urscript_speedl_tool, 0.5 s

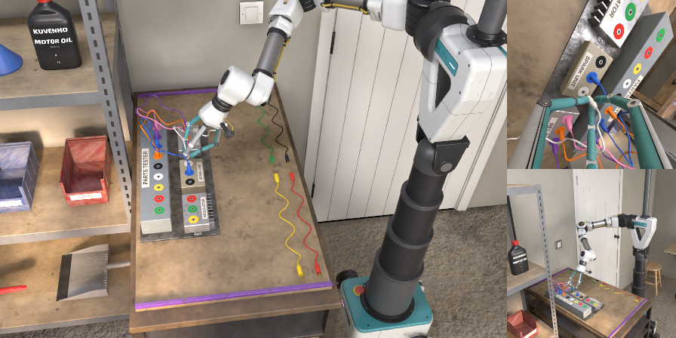R -183 1135 1231, -51 86 -7, -85 -52 -13, 9, tips 0 -12 198, 9 6 198, -9 5 198. Base. Camera 1229, 1 70 72, 100 -2 0

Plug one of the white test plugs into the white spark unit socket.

speedl(in_tool([0.001, -0.014, 0.019, -0.01, 0.00, 0.00]), a=5)
rq_move(255)
set_thumb([0.000, 0.008, -0.004])
set_index([0.005, -0.007, 0.000])
set_middle([-0.005, -0.009, 0.001])
set_base([0.000, 0.000, 0.000])
